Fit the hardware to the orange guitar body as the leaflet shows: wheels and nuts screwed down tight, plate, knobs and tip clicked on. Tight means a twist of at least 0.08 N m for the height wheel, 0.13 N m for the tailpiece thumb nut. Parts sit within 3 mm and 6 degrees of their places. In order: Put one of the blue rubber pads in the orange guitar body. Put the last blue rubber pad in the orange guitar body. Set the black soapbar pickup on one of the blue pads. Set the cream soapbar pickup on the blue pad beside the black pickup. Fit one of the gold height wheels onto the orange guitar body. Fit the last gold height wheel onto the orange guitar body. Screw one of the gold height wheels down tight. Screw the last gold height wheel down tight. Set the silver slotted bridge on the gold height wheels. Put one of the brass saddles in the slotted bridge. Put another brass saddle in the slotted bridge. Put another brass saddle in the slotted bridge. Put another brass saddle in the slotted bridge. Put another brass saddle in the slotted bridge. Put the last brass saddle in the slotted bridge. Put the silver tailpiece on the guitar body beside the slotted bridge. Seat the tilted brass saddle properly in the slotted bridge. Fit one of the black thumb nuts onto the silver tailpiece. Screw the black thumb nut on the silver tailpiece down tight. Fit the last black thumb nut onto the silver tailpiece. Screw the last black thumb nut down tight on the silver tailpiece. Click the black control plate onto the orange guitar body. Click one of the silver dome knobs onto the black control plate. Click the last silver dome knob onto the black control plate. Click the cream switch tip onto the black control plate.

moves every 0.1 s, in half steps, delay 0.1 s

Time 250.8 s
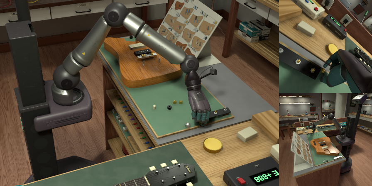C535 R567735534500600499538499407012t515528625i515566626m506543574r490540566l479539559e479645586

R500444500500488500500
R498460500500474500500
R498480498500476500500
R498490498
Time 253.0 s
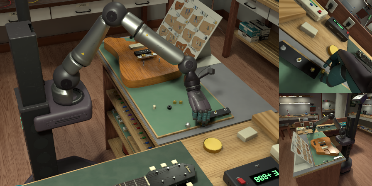C535 R567735534501600499545498411012t515528625i515566626m506543574r490540566l479539559e477644584

Rt500506500i501493500
hold
Rt499506500i500493500
Rt499505500i500493500
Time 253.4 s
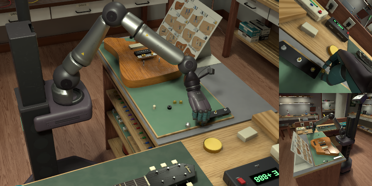C535 R567735534501600499545498411004t515532625i516560626m506543574r490540566l479539559e477644584

Rt500503499i500496499
Rt501505498i501494497m500500498r500500498l500500498
Rm500500497r500500497
Rm500500497r500500497l500500497
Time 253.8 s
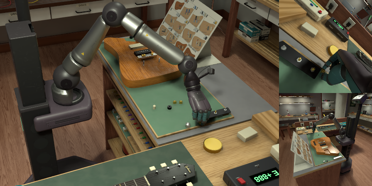C535 R567735534501600499545498411003t515533625i516558626m506543573r490540565l479539558e477644584

Ri501496499m500500497r500500497
hold
Rm500500497r500501498l500501499
hold
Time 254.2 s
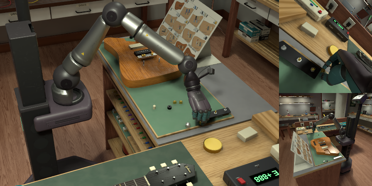C535 R567735534501600499545498411003t515533624i516559626m506544570r490540562l478539556e477644584

hold
R490482513
R482466532
R465452565500500498500
R453450592500502496500
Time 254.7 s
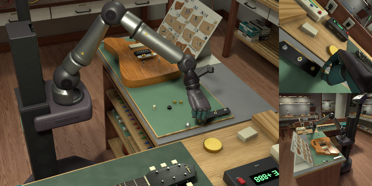C535 R566733536501600499545498411003t515533624i516559626m506544568r490541561l478540555e475642585

R441452616499502494500
R435456629499502494500
R431462633499504494500
R430466635499504494500e415470516
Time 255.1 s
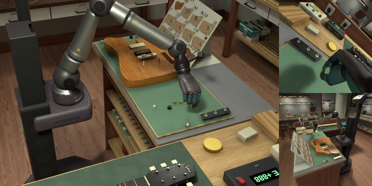C535 R558725554504600498544496410003t515533624i516559626m506544568r490541561l478540555e462635592

R430470635499504494500
R430472637499504494500
R428474640499504492500
R428476640499504492500
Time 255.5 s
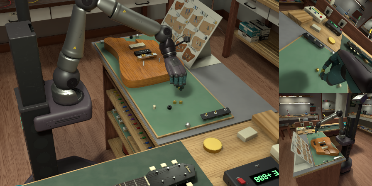C535 R546720576508600497542494409003t515533624i516559626m506544568r490541561l478540555e448631594

R428478640499504492500
R430480639499504494500
R430484641499504494500
R430486641499504494500
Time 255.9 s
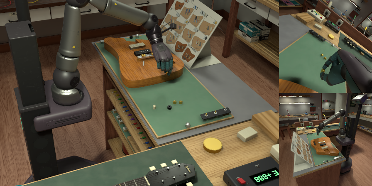C535 R534716600513599496540491409003t515533624i516559626m506544568r490541561l478540555e440629595

R428490640499502494500
R428492640499502494500
R430498635499502494500
R435504627
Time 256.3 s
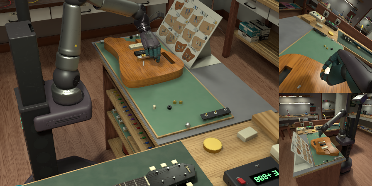C535 R522714624517598495538489408003t515533624i516559626m506544568r490541561l478540555e437630600

R446516603500502498500
R461522577
R477520543
hold
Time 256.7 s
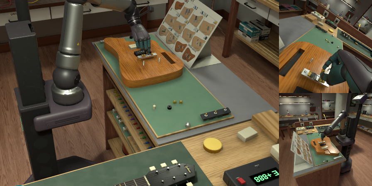C535 R512716643519598494536488408003t515533624i516559626m506544568r490541561l478540555e438633609

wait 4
R500500496
hold
hold
R503502496500500498500
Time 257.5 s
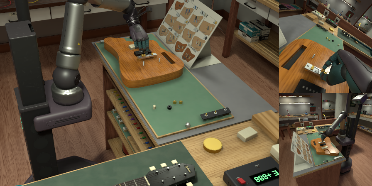C535 R511717646519598495536488408003t515533624i516559626m506544568r490541561l478540555e438634611

R505504495
R505508495
R504508498
R500508498
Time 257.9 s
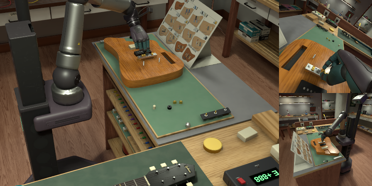C535 R512718645520598494536488408003t515533624i516559626m506544568r490541561l478540555e438634611

R500508498
R498506498
R496504498
hold
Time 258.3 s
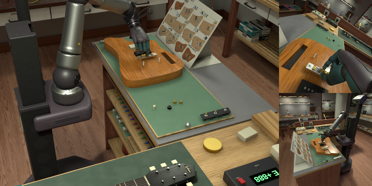C535 R512720646520598494536487408003t515533624i516559626m506544568r490541561l478540555e439634612

R496502498
hold
R500502496
R500502496
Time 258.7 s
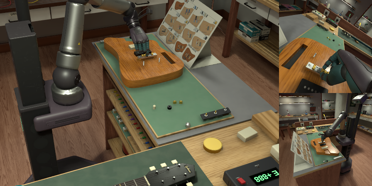C535 R511720646520598494536487408003t515533624i516559626m506544568r490541561l478540555e438634612

hold
hold
Rt501502499i500498499
Rt499500500i500499500
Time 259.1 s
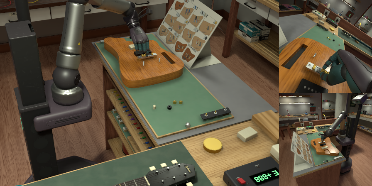C535 R511720646520598495536488408003t515533624i516559626m506544568r490541561l478540555e438634612

Rt500498500i500502500
Rt500496500i500504500
Rt500496500i500504500
hold
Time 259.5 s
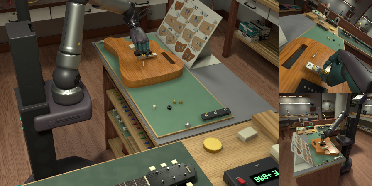C535 R511721646520598494536488408007t515530624i516561626m506544568r490541561l478540555e438634612

hold
hold
R501488492500498500500t500501500i499502500m500500502r500500501l500500501
R506468481500492502500r500500502l501499502
R516454452500478502500i499501500m500500502r500499503l501499503
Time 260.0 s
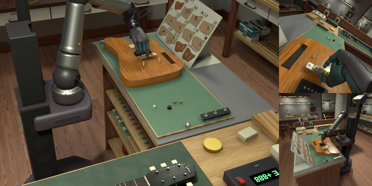C535 R511720645520598494537487408010t515529624i516564626m506543569r490541562l478540556e438634612

R530452416500460504500m500500502r500499503
R543464384501440508500m500500502r500500502l500500502
R552480363501424510500m500500502r500500502
R554496359499414510500m500500502
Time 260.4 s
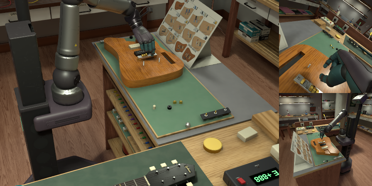C535 R517713632517599499559489420010t515529624i515565626m506543572r490540565l479539559e435629598

R552508363497408510500m500500502
R546512376495412509500
R538512397497426506500
R530512418496442502500
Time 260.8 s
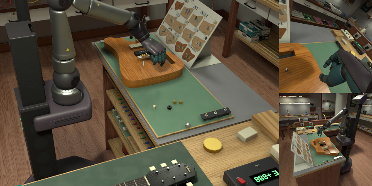C535 R526714610509599504591494459010t515529624i515565626m506543574r490540566l478539559e426626579

R526512432498452502500m500500501
R525512437496456502500
R525510439496458502500
R523510441496460500500
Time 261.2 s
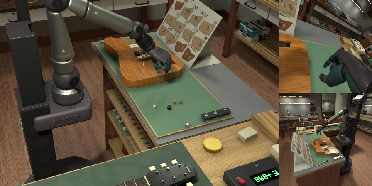C535 R530716598505600505599496488009t515529624i515565626m506543574r490540566l478539559e424626576

R523510443496462500500
R522510445496464500500
R522512445496464500500
R523514443496462500500
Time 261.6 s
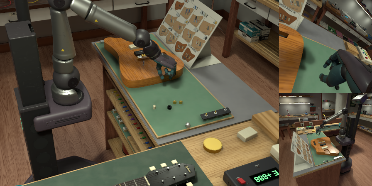C535 R534718589503600503600497509009t515529624i515565626m506543574r490540566l478539559e427626579

R528520430496458500500e568506510
R532526418496452500500
R534532413496456500500
R531534422498466498500
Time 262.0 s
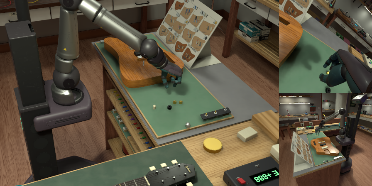C535 R539722577501600501594498533009t515529624i515565626m506543574r490540566l478539559e437627581

R522528445
R510518469500492498500
hold
hold
